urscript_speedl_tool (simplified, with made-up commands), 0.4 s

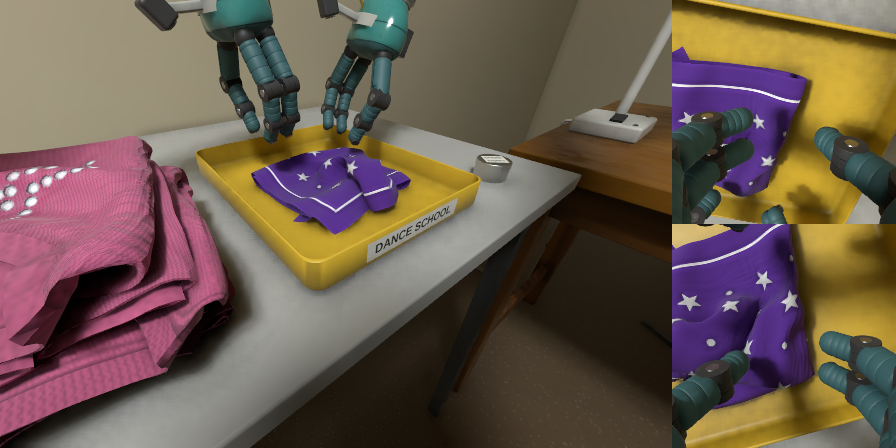R 14 107 397, -33 93 -16, -41 1 91, 46, tips 0 -32 146, 12 31 147, -12 31 147. L -88 92 351, 13 99 4, -70 6 71, 40, tips 0 29 146, 12 -28 147, -12 -28 147. Base. Head -37 34. Camera 173, 0 57 82, 100 0 0

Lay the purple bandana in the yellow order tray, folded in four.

right: speedl(in_tool([-0.016, 0.000, 0.044, 0.00, 0.00, 0.00]), a=5)
right: rq_move(163)
right: set_thumb([0.000, 0.000, 0.000])
right: set_index([0.000, 0.000, 0.000])
right: set_middle([0.000, 0.000, 0.000])
left: speedl(in_tool([0.002, 0.006, 0.082, 0.00, 0.00, 0.00]), a=5)
left: rq_move(174)
left: set_thumb([0.000, 0.000, 0.000])
left: set_index([0.000, 0.000, 0.000])
left: set_middle([0.000, 0.000, 0.000])
set_base([0.000, 0.000, 0.000])
set_head([0.00, 0.00])
